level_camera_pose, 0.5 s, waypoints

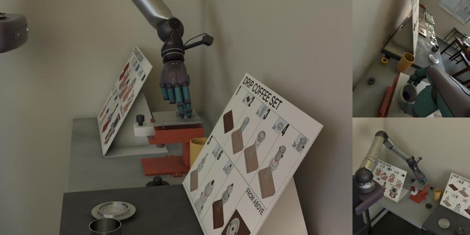R 20 388 1425, 13 99 -1, -3 0 -100, 42, tips 16 19 124, 25 75 125, 7 76 125, -10 43 56, -22 42 51. Base. Camera 509, 0 28 96, 100 1 0
R505597606513599499497500400042t500500500i500500500m500500500r500500500l500500500 B500500500

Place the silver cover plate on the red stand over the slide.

R505600606513599499497500400027t504541484i497477494m499478493r500499500
